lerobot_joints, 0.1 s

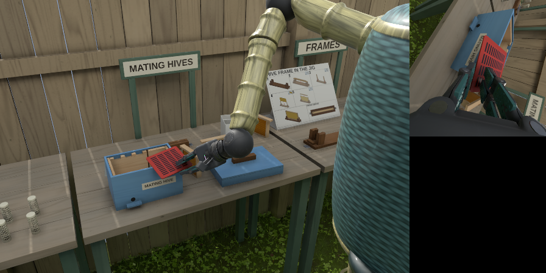R joints 108 5 44 124 21 70 55, 652 118 990, 79 23 -57, 60 -3 80, 22. Torso joints 792. Base. Camera -78 685 1553, 67 -60 -44, -67 -74 -2
{"j1.pos": 108.1, "j2.pos": 5.4, "j3.pos": 43.7, "j4.pos": 123.5, "j5.pos": 21.5, "j6.pos": 70.4, "j7.pos": 55.0, "grip.pos": 20, "t1.pos": 791.9, "forward.pos": 0.0, "left.pos": 0.0, "turn_left.pos": 0.0}

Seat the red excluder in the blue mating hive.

{"j1.pos": 106.2, "j2.pos": 3.6, "j3.pos": 40.9, "j4.pos": 124.4, "j5.pos": 11.1, "j6.pos": 78.0, "j7.pos": 57.1, "grip.pos": 20, "t1.pos": 791.9, "forward.pos": 0.0, "left.pos": 0.0, "turn_left.pos": 0.0}
